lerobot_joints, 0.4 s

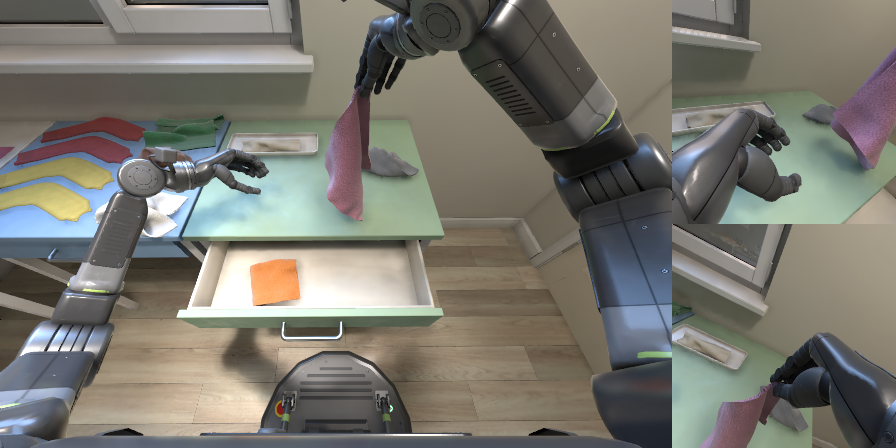R joints 92 27 -55 103 48 -89 65, 577 -50 1086, 25 26 -93, 97 0 26, 0, tips 13 38 126, 24 48 125, 3 50 127, -12 47 122, -28 49 109. L joints 33 39 -12 97 84 -59 16, 547 188 881, -2 -77 -63, -97 17 -18, 41, tips 15 -19 125, 21 -75 126, 4 -75 125, -13 -75 122, -28 -77 110. Torso joints 215. Base. Head 0 48. Camera 130 1 1290, 58 0 -82, 0 -100 0
{"right_j1.pos": 91.6, "right_j2.pos": 26.7, "right_j3.pos": -55.0, "right_j4.pos": 102.9, "right_j5.pos": 48.1, "right_j6.pos": -89.3, "right_j7.pos": 65.0, "right_grip.pos": 0, "right_thumb_x.pos": 13.2, "right_thumb_y.pos": 37.7, "right_thumb_z.pos": 125.7, "right_index_x.pos": 24.2, "right_index_y.pos": 48.3, "right_index_z.pos": 125.0, "right_middle_x.pos": 2.9, "right_middle_y.pos": 50.3, "right_middle_z.pos": 127.3, "right_ring_x.pos": -12.4, "right_ring_y.pos": 47.2, "right_ring_z.pos": 121.8, "right_little_x.pos": -27.6, "right_little_y.pos": 48.9, "right_little_z.pos": 109.5, "left_j1.pos": 32.9, "left_j2.pos": 38.9, "left_j3.pos": -11.8, "left_j4.pos": 97.5, "left_j5.pos": 84.1, "left_j6.pos": -59.0, "left_j7.pos": 15.7, "left_grip.pos": 42, "left_thumb_x.pos": 15.0, "left_thumb_y.pos": -19.0, "left_thumb_z.pos": 124.7, "left_index_x.pos": 20.9, "left_index_y.pos": -74.7, "left_index_z.pos": 125.6, "left_middle_x.pos": 4.0, "left_middle_y.pos": -74.6, "left_middle_z.pos": 125.3, "left_ring_x.pos": -12.7, "left_ring_y.pos": -75.2, "left_ring_z.pos": 122.0, "left_little_x.pos": -27.6, "left_little_y.pos": -76.9, "left_little_z.pos": 109.5, "t1.pos": 215.0, "forward.pos": 0.0, "left.pos": 0.0, "turn_left.pos": 0.0, "pan.pos": 0.0, "tilt.pos": 47.9}

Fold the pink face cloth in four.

{"right_j1.pos": 91.6, "right_j2.pos": 26.7, "right_j3.pos": -55.0, "right_j4.pos": 102.9, "right_j5.pos": 48.1, "right_j6.pos": -89.3, "right_j7.pos": 65.0, "right_grip.pos": 0, "right_thumb_x.pos": 17.2, "right_thumb_y.pos": 63.7, "right_thumb_z.pos": 115.8, "right_index_x.pos": 20.0, "right_index_y.pos": 38.0, "right_index_z.pos": 121.0, "right_middle_x.pos": 4.2, "right_middle_y.pos": 41.5, "right_middle_z.pos": 122.1, "right_ring_x.pos": -12.4, "right_ring_y.pos": 47.6, "right_ring_z.pos": 121.8, "right_little_x.pos": -27.7, "right_little_y.pos": 48.9, "right_little_z.pos": 109.5, "left_j1.pos": 32.9, "left_j2.pos": 38.9, "left_j3.pos": -11.8, "left_j4.pos": 97.5, "left_j5.pos": 84.1, "left_j6.pos": -59.0, "left_j7.pos": 15.7, "left_grip.pos": 42, "left_thumb_x.pos": 14.9, "left_thumb_y.pos": -19.2, "left_thumb_z.pos": 124.7, "left_index_x.pos": 21.0, "left_index_y.pos": -75.0, "left_index_z.pos": 125.6, "left_middle_x.pos": 4.0, "left_middle_y.pos": -74.5, "left_middle_z.pos": 125.3, "left_ring_x.pos": -12.7, "left_ring_y.pos": -75.5, "left_ring_z.pos": 122.0, "left_little_x.pos": -27.7, "left_little_y.pos": -76.7, "left_little_z.pos": 109.5, "t1.pos": 215.0, "forward.pos": 0.0, "left.pos": 0.0, "turn_left.pos": 0.0, "pan.pos": -0.1, "tilt.pos": 48.0}
